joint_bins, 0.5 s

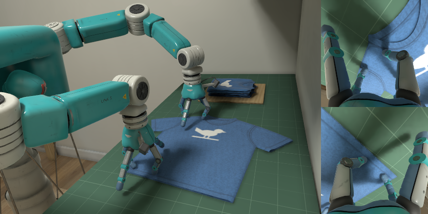R joints 79 23 -75 83 79 -84 -91, 463 -28 13, 1 0 -100, -97 24 0, 49, tips 0 -32 123, 96 0 108, 0 31 123, -96 0 108. L joints 91 52 -106 78 -75 63 25, 545 290 17, 0 2 -100, 97 -24 0, 50, tips 0 32 123, 95 0 110, 0 -32 123, -97 0 108. Torso joints 373. Base. Camera 700 -524 393, -30 88 -37, 95 28 -11

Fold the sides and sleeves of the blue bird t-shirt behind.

128 128 128 128 128 128 128 91 128 131 127 128 128 128 128 124 127 128 128 128 126 126 128 125 128 127 127 92 128 125 127 128 128 128 128 132 127 129 128 128 128 128 128 128
